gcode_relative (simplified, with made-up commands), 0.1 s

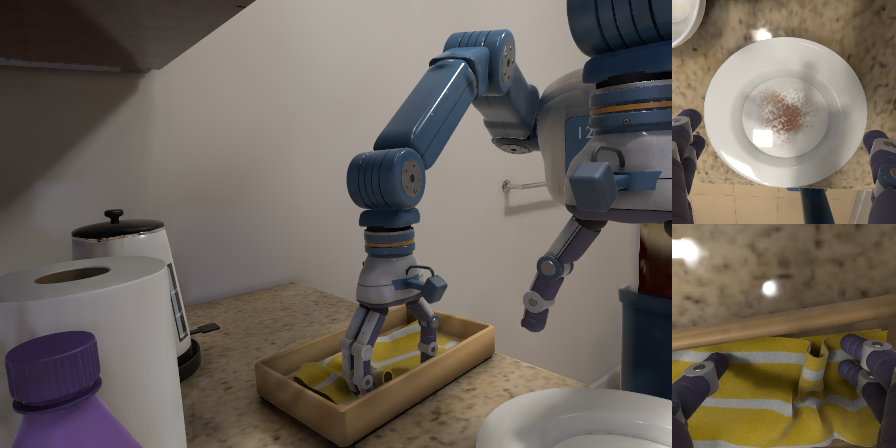R 651 -35 41, 1 3 -100, 100 0 1, 91, tips 0 -54 146, 12 53 147, -12 53 147. L 659 225 162, 0 0 -100, 0 -100 0, 126, tips 0 75 145, 12 -74 147, -12 -74 147. Camera 1006 357 302, -57 -81 -14, -81 58 -6

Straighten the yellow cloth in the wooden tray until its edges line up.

T1 G91 G1 X-1.1 Y-0.9 Z-0.9 A0.0 B0.0 C0.0 S95.0
